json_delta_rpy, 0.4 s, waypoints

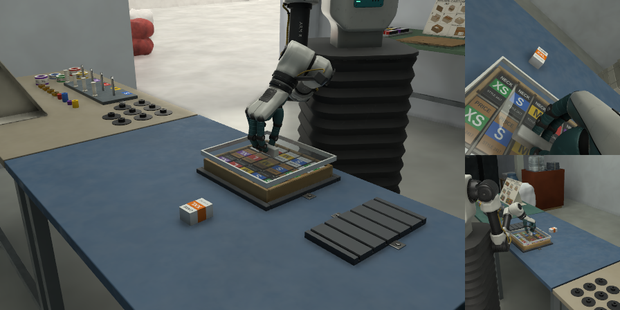R 409 -333 85, -2 0 -100, 58 -81 -1, 11, tips 14 33 124, 24 59 125, 6 59 125, -10 43 56, -22 42 51. Base. Camera 1484 -455 499, -93 3 -38, 4 100 -2

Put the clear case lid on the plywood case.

{"arm": {"position": {"x": -0.3, "y": -0.4, "z": -7.7}, "rotation": {"roll": -0.3, "pitch": 1.1, "yaw": 0.0}, "grip": 0.00, "thumb": {"thumb_x": 2.4, "thumb_y": 19.3, "thumb_z": -7.0}, "index": {"index_x": -1.7, "index_y": -9.5, "index_z": -3.6}, "middle": {"middle_x": -1.1, "middle_y": -10.3, "middle_z": -4.9}, "ring": {"ring_x": -0.1, "ring_y": 0.3, "ring_z": -0.2}, "little": {"little_x": 0.6, "little_y": -0.5, "little_z": 0.5}}}
